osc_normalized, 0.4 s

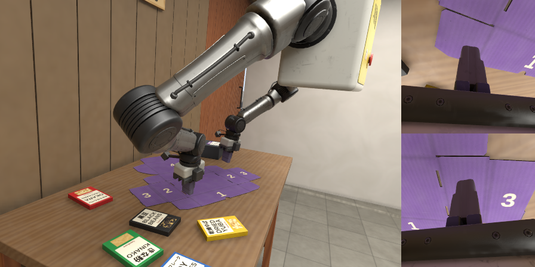R 403 -223 66, 12 8 -99, -17 -98 -10, 0. L 338 154 58, 11 -14 -98, -13 -98 13, 0. Base. Camera -136 803 424, 55 -81 -21, -82 -57 8

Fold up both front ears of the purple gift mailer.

[-0.609, 0.049, 0.023, -0.063, 0.097, -0.123, 0.99, 0.036, 0.143, 0.055, 0.131, 0.081, -0.155, 1.00, 0.000, 0.000, 0.000]
